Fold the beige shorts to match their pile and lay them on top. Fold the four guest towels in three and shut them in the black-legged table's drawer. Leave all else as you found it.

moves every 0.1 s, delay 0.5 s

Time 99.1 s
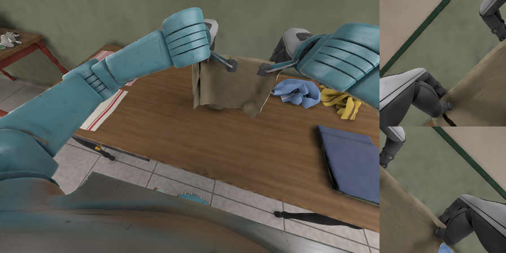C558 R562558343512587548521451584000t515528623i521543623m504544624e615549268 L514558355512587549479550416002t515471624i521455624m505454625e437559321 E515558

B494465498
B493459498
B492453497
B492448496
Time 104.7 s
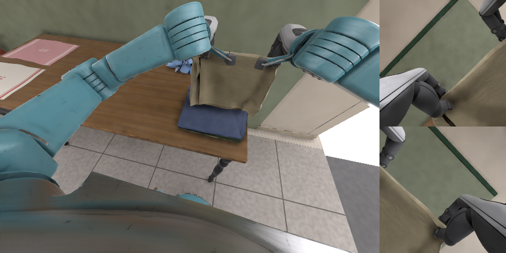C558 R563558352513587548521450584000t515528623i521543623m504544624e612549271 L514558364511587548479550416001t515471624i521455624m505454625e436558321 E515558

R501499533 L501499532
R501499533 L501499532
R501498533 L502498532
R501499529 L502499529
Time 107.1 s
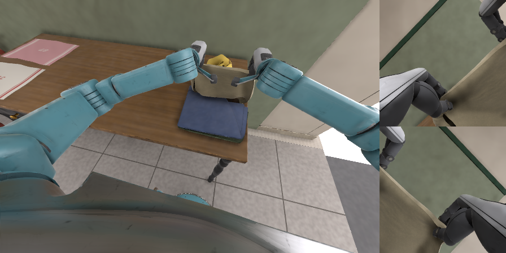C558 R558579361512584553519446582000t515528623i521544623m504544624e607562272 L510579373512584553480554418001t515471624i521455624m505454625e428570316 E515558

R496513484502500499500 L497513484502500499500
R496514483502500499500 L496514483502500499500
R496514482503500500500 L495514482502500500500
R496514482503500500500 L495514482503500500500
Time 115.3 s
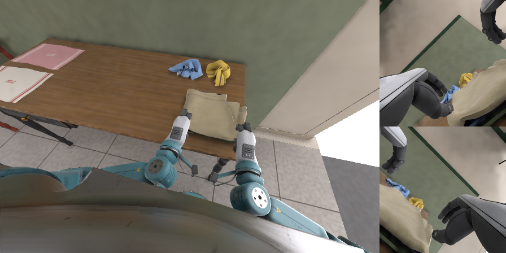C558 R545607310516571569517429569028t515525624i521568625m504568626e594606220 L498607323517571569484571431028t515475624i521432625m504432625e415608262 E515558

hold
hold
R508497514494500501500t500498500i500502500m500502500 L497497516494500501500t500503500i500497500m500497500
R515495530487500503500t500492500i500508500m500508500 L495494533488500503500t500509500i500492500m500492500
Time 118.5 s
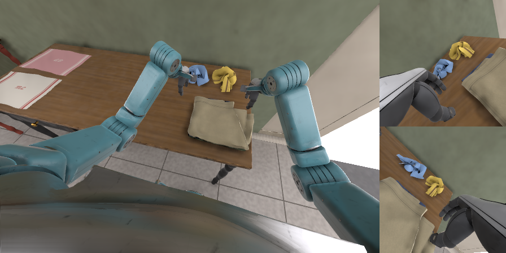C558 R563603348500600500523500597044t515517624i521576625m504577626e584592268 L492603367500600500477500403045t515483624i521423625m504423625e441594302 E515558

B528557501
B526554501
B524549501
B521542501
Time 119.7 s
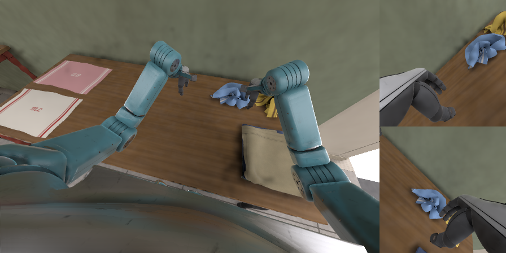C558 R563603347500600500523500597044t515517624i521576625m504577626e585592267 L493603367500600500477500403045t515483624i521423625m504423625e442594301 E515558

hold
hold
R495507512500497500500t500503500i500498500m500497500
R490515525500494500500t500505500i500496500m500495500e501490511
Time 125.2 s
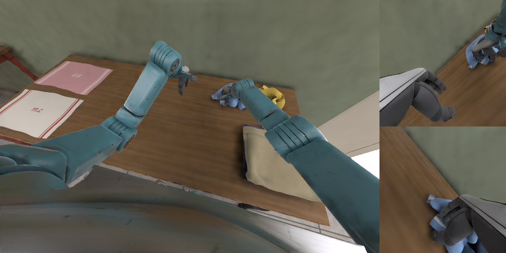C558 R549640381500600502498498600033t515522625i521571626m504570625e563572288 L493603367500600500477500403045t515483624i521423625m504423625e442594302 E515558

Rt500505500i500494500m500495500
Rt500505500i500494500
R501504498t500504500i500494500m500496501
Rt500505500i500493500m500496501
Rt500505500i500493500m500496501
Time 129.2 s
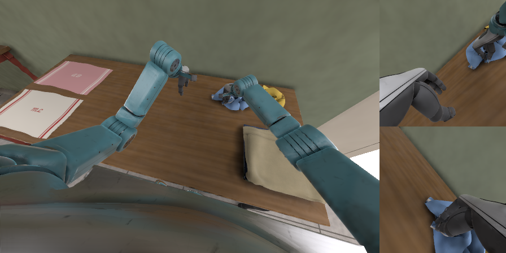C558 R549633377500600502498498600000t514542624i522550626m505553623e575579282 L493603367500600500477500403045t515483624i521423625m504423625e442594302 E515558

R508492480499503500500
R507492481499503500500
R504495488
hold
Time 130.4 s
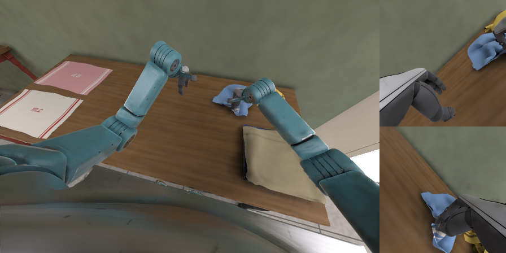C558 R556625360500600500507500600000t514542624i522550626m505553623e589585272 L493603367500600500477500403045t515483624i521423625m504423625e442594302 E515558

hold
hold
hold
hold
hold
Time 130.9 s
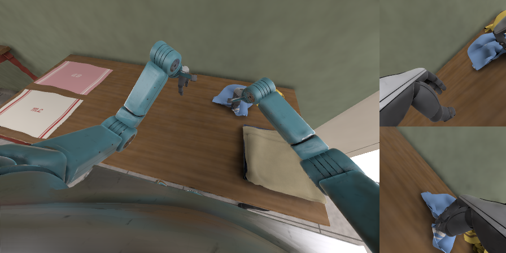C558 R556625360500600500507500600000t514542624i522550626m505553623e589585272 L493603367500600500477500403045t515483624i521423625m504423625e442594302 E515558

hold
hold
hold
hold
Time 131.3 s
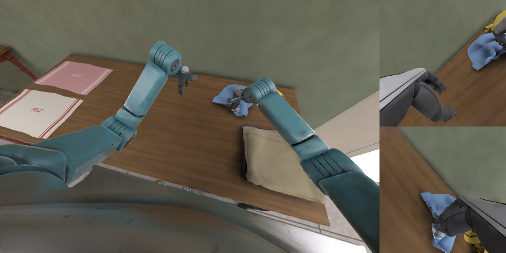C558 R556625360500600500507500600000t514542624i522550626m505553623e589585272 L493603367500600500477500403045t515483624i521423625m504423625e442594302 E515558

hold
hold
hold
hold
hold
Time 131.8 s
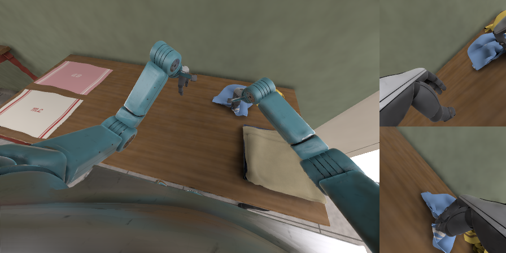C558 R556625360500600500507500600000t514542624i522550626m505553623e589585272 L493603367500600500477500403045t515483624i521423625m504423625e442594302 E515558

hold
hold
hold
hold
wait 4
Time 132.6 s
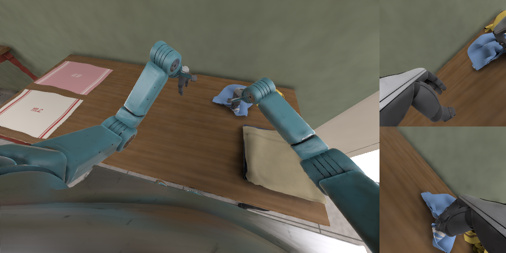C558 R556625360500600500507500600000t514542624i522550626m505553623e589585272 L493603367500600500477500403045t515483624i521423625m504423625e442594302 E515558

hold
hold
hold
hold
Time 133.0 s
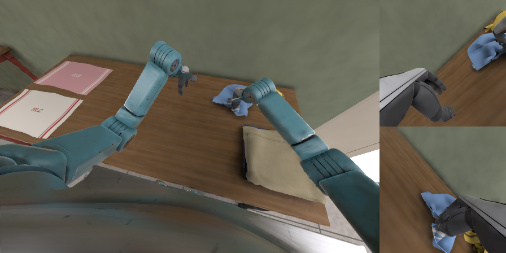C558 R556625360500600500507500600000t514542624i522550626m505553623e589585272 L493603367500600500477500403045t515483624i521423625m504423625e442594302 E515558

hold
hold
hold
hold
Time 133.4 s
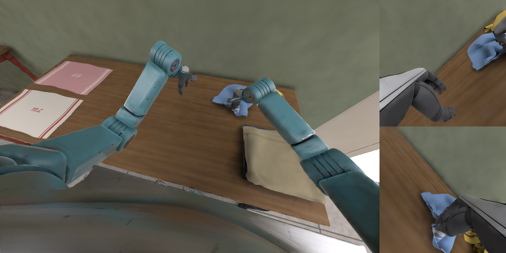C558 R556625360500600500507500600000t514542624i522550626m505553623e589585272 L493603367500600500477500403045t515483624i521423625m504423625e442594302 E515558

R499486501504500500500 L495498498502502499500
R497471502508500500500e508495499 L491496497504505498500
R496464502510500499500e509493500 L488495496506506498500
R497465502510501499500 L489496496506506498500
R497465503509501499500 L489496496506506498500
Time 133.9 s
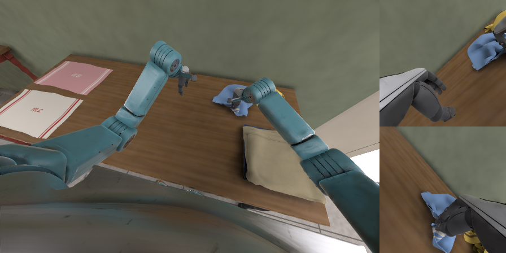C558 R556625360500600500507500600000t514542624i522550626m505553623e589585272 L493603367500600500477500403045t515483624i521423625m504423625e442594302 E515558

R497465503509500499500 L489495496505507498500
R496465503510500500500 L489495496505507498500
R497465503510500500500 L489495496505506497500
R497465503510500499500 L489496496505506497500
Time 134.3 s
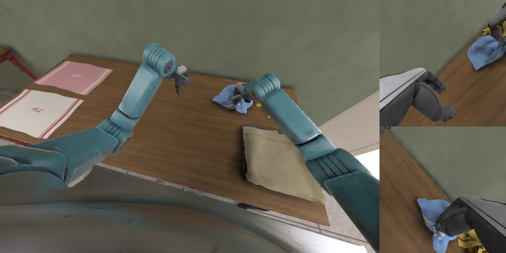C558 R555614361501599511507489599000t514542624i522550625m505553623e592584271 L489602366502600506471507405045t515483624i521423625m504423625e435596299 E515558

R497465502510500499500 L488496496506506498500
R496466502510500499500 L488496496506506498500
R496466502510500499500e503492505 L490495496505506498500
R496465501511499500500 L493494496506506496500
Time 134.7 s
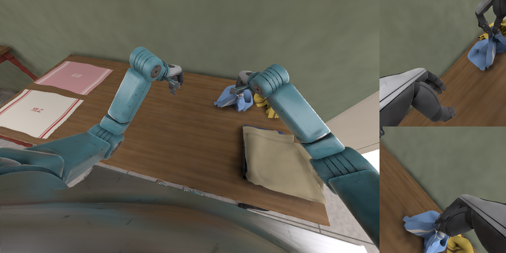C558 R554599363502597525507475597000t514542624i521550625m505553623e594582272 L485600364507599514462515409045t515483624i521423625m504423625e428598295 E515558

R497464499511499500500 L496494495507506495500
R497464498512499500500 L497494494507506494500
R497464498512499499500 L497494495506506494500
R497464498512499499500 L498495495506506494500
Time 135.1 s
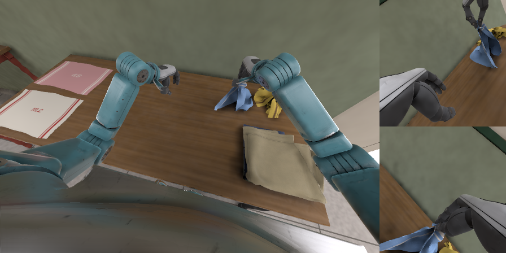C558 R552584364503592539507461592000t514542624i521549625m505553623e594579274 L480598363511597521455524414045t515483624i521423625m504423625e420599291 E515558

R497465498512498499500 L498495495507505494500
R497465498512498500500e504493502 L498494495507505494500
R497464498512499500500e504492503 L498494495507506495500
R497464498512499500500 L498494496507506495500
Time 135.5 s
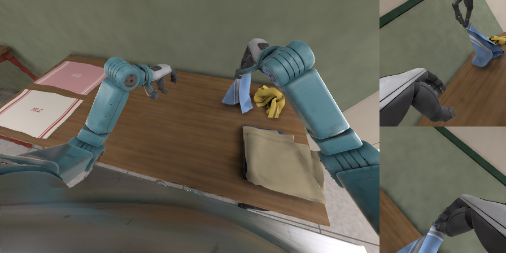C558 R551569365502584554505446584000t514542624i521549625m505553623e595577274 L479595361520593529450536421045t515483624i521423625m504423625e415600285 E515558

R497465498512498500500 L497495495507506494500
R497464498512498499500 L497494495507506494500
R497465498512499499500 L498494495507506494500
R497465498512499500500 L498494496507506494500
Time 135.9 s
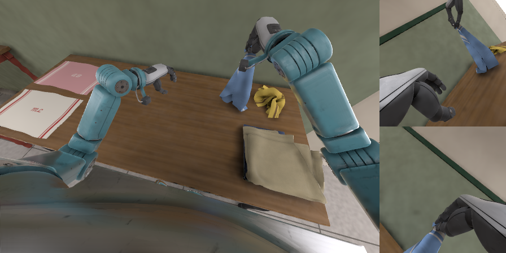C558 R550553364501574567503433574000t514542624i521549625m505553623e597574276 L478592359531588536447547430045t515483624i521423625m504423625e410600279 E515558

R497465498513499500500 L498495496507506494500
R496464498513498500500e500491505 L498495495506506494500
R496467499511498500500 L498495495506505495500
R498480499507499500500 L499497497504503497500
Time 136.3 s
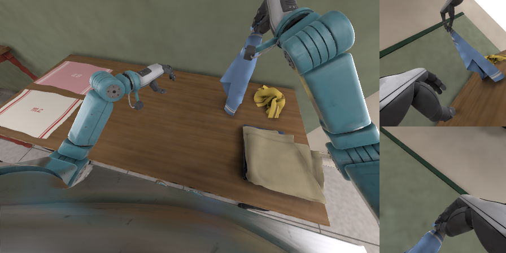C558 R548537364500561579501421561000t513542624i521548625m505553623e596571278 L478589357541581542445559440045t515483624i521423625m504423625e405600274 E515558

R500493500503500500500
hold
R500500500
hold
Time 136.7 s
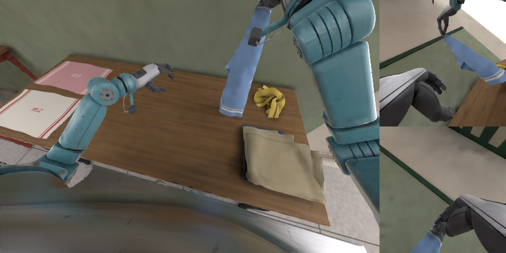C558 R547522363499546589500411546000t513542624i521548625m505553623e596568280 L477586355551573545446568451045t515483624i521423625m504423625e400598270 E515558

B499501500
B497508500
L499500500 B492519500
B487532500
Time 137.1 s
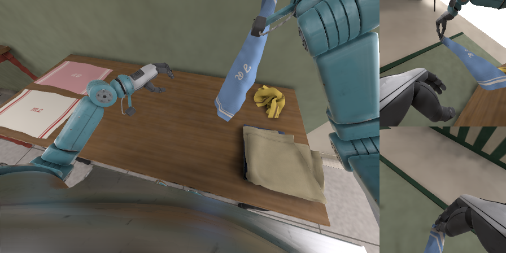C558 R547518363498543590500410543000t513542624i521548625m505553623e596567280 L477586355553571547447571454045t515483624i521423625m504423625e399597270 E515558

B483542501
B479550501
B477555501
B476558500
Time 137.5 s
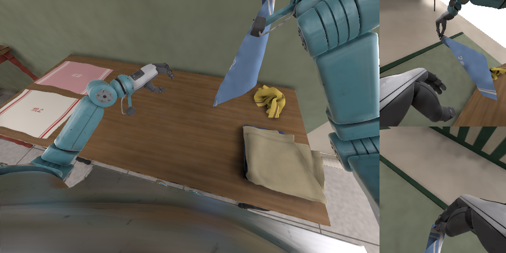C558 R546519363498543590500410543000t513542624i521548625m505553623e593567280 L477586355553571546446570454045t515483624i521423625m504423625e397597269 E515558

B476557501
B477554501
B480549501
B483542500
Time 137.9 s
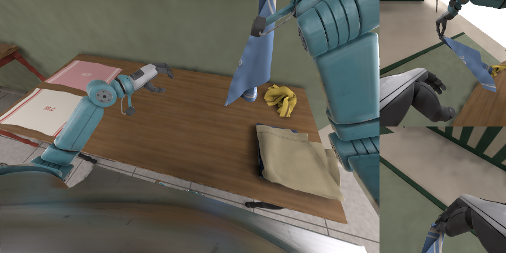C558 R546519363498543590500410543000t513542624i521548625m505553623e592567279 L477586355553571546446570453045t515483624i521423625m504423625e396597269 E515558

B487532500
B492520500
L503500500500500500500 B497508500
hold
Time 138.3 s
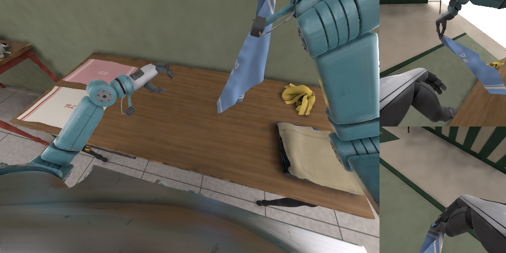C558 R546518363498543590500410543000t513542624i521548625m505553623e593567280 L477586355553571546447571454045t515483624i521423625m504423625e397597269 E515558

hold
hold
hold
hold
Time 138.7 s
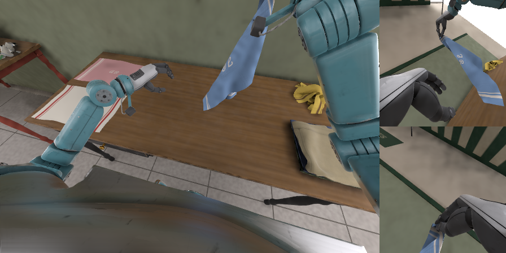C558 R546518363499543590500410543000t513542624i521548625m505553623e596567280 L477586355553571546447571454045t515483624i521423625m504423625e400597270 E515558

L500500500
hold
hold
E497497
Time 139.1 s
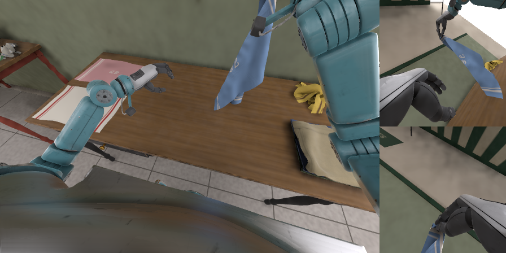C558 R546518363498543590500410543000t513542624i521548625m505553623e596567280 L477586355553571546447571454045t515483624i521423625m504423625e399597270 E515558

E483480
E462454
E445434
E445433
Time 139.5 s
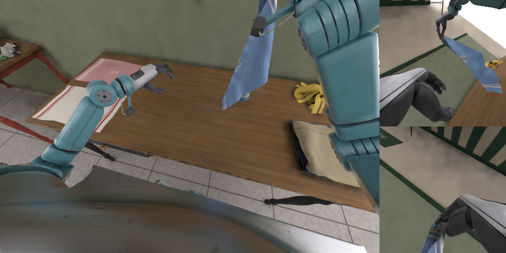C558 R546518363498543590500410543000t513542624i521548625m505553623e596567280 L477586355553571546447571454045t515483624i521423625m504423625e399597269 E515558

E461453
hold
hold
hold
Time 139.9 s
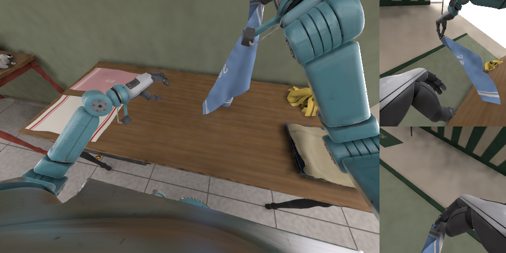C551 R534520365490543590496410543000t513542624i521548625m505553623e591569287 L466587351549571551451571449045t515483624i521423625m504423625e397599258 E510552

hold
hold
hold
hold
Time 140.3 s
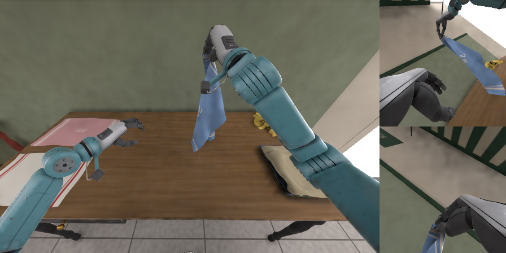C540 R512523367475543587489410541000t513542624i521548625m505553623e581572299 L447591342540571559460571441045t515483624i521423625m504423625e394602239 E500540

hold
hold
hold
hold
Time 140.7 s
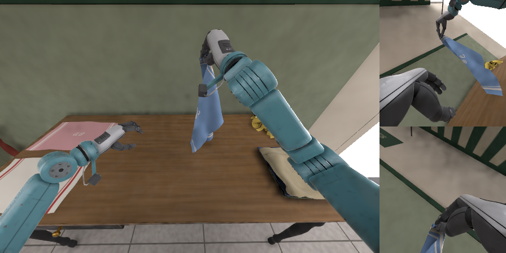C540 R512524367475543587489410541000t513542624i521548625m505553623e581573300 L447591341539571559461571441045t515483624i521423625m504423625e394603239 E500540

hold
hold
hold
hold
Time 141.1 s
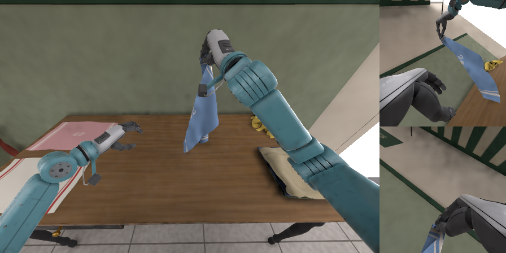C540 R512524367475543587489410541000t513542624i521548625m505553623e581573300 L447591341539571559461571441045t515483624i521423625m504423625e394603239 E500540

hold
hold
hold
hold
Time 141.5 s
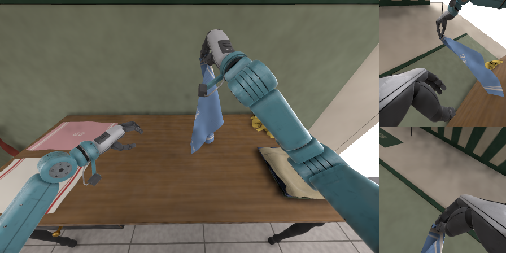C540 R512524367475543587489410541000t513542624i521548625m505553623e581573300 L447591341539571559461571441045t515483624i521423625m504423625e394603239 E500540

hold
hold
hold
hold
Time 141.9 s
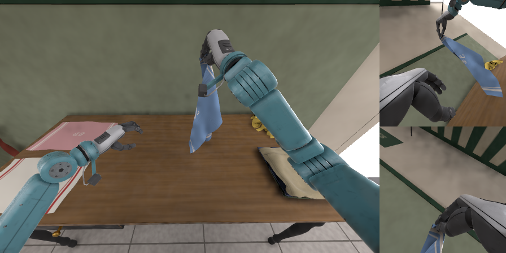C540 R512524367475543587489410541000t513542624i521548625m505553623e581573300 L447591341539571559461571441045t515483624i521423625m504423625e394603239 E500540

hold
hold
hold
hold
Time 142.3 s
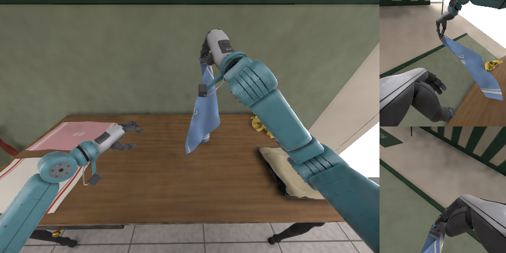C540 R512524367475543587489410541000t513542624i521548625m505553623e581573300 L447591341539571559461571441045t515483624i521423625m504423625e394603239 E500540

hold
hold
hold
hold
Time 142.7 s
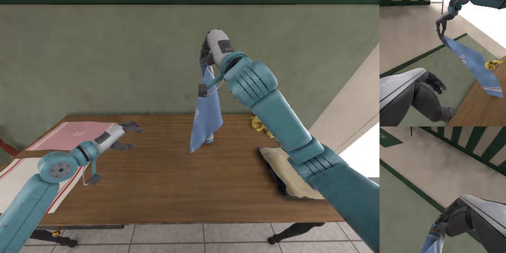C540 R512524367475543587489410541000t513542624i521548625m505553623e581573300 L447591341539571559461571441045t515483624i521423625m504423625e394603239 E500540

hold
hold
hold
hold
